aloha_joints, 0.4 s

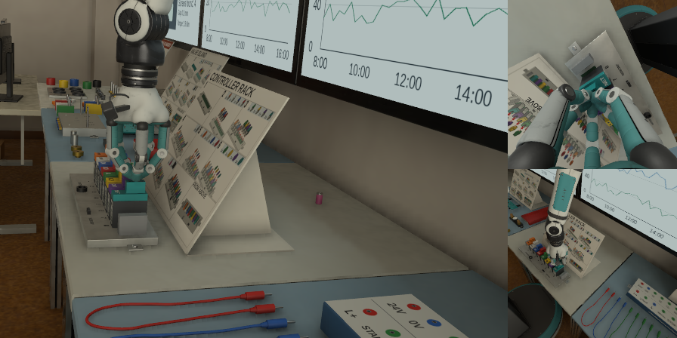R joints 39 69 127 0 -17 -130, 270 -168 888, 0 0 -100, -3 100 0, 5, tips 0 -12 144, 7 -3 143, 6 8 143, -6 8 144, -7 -3 142. Torso joints 983. Base. Camera 124 -1185 1160, 32 92 -24, 95 -31 9
[0.678, 1.208, 2.220, -0.006, -0.289, -2.276, 0.03, 0.000, -0.012, 0.144, 0.007, -0.003, 0.143, 0.006, 0.008, 0.143, -0.006, 0.008, 0.144, -0.007, -0.003, 0.142, 0.983, 0.000, 0.000, 0.000]

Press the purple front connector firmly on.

[0.615, 1.196, 2.262, -0.007, -0.317, -2.212, 0.09, 0.000, -0.015, 0.146, 0.015, -0.005, 0.147, 0.009, 0.012, 0.146, -0.009, 0.012, 0.147, -0.014, -0.005, 0.146, 0.983, 0.000, 0.000, 0.000]
